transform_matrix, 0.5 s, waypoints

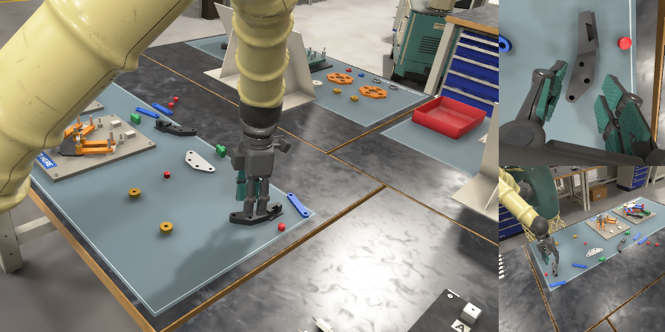R 574 -510 58, -1 -1 -100, -84 -54 1, 48. Base. Camera -188 -677 648, 82 19 -54, 28 -95 9
matrix: 0.537 -0.844 -0.005 0.574 -0.844 -0.537 -0.010 -0.510 0.006 0.010 -1.000 0.058; gripper: 0.048
base: 0.000 0.000 0.000

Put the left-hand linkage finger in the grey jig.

matrix: 0.537 -0.844 -0.002 0.574 -0.844 -0.537 -0.009 -0.509 0.006 0.007 -1.000 0.023
